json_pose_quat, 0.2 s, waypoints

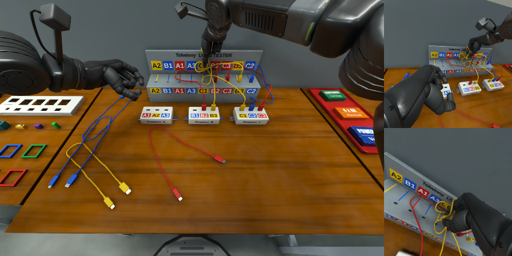R 739 -47 168, 4 8 -100, 100 -3 4, 0, tips 15 37 124, 16 55 126, 7 45 63, -10 43 56, -22 41 51. L 532 134 190, 5 -71 -70, -100 -7 0, 16, tips 17 -25 107, 17 -68 108, 7 -44 74, -10 -40 66, -22 -39 60. Base. Head 0 36. Camera 203 2 421, 64 0 -77, 0 -100 0
{"right": {"position": [0.739, -0.047, 0.168], "rotation": [0.015, -0.716, -0.697, -0.042], "gripper": 0.000, "thumb": [0.015, 0.037, 0.124], "index": [0.016, 0.055, 0.126], "middle": [0.007, 0.045, 0.063], "ring": [-0.010, 0.043, 0.056], "little": [-0.022, 0.041, 0.051]}, "left": {"position": [0.532, 0.134, 0.190], "rotation": [0.261, 0.676, -0.628, 0.283], "gripper": 0.016, "thumb": [0.017, -0.025, 0.107], "index": [0.017, -0.068, 0.108], "middle": [0.007, -0.044, 0.074], "ring": [-0.010, -0.040, 0.066], "little": [-0.022, -0.039, 0.060]}, "base": [0.000, 0.000, 0.000], "head": [0.000, 0.627]}

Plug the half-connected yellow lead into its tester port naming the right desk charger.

{"right": {"position": [0.738, -0.047, 0.145], "rotation": [0.015, -0.716, -0.696, -0.043], "thumb": [0.016, 0.049, 0.120], "index": [0.018, 0.042, 0.121], "middle": [0.007, 0.045, 0.062], "ring": [-0.011, 0.043, 0.056], "little": [-0.021, 0.041, 0.051]}, "left": {"position": [0.532, 0.140, 0.190], "rotation": [0.260, 0.674, -0.633, 0.278], "middle": [0.007, -0.044, 0.073], "little": [-0.021, -0.039, 0.060]}, "head": [-0.003, 0.627]}
